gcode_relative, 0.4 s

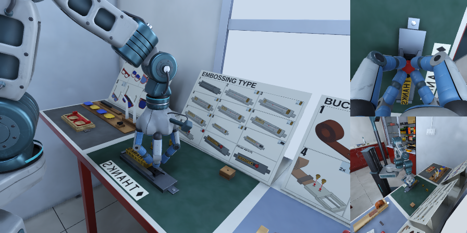R 361 -334 66, 0 -1 -100, -11 99 -1, 18, tips 0 -19 156, 19 0 157, 0 18 157, -18 0 157. Base. Camera -135 -365 401, 93 -3 -38, 0 -100 7

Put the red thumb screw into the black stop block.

G91 G1 X0.1 Y1.7 Z-3.2 A-0.1 B-0.4 C1.0 S3.4
